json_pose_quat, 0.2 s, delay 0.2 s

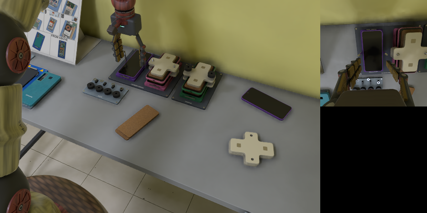R 681 250 67, 0 0 -100, 14 -99 0, 84. Base. Camera 23 -338 744, 56 39 -73, 56 -83 -2
{"arm": {"position": [0.681, 0.250, 0.067], "rotation": [0.002, 0.997, 0.071, -0.001], "gripper": 0.084}, "base": [0.000, 0.000, 0.000]}

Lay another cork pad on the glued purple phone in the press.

{"arm": {"position": [0.606, 0.195, 0.103], "rotation": [0.002, 1.000, 0.014, 0.000], "gripper": 0.069}}
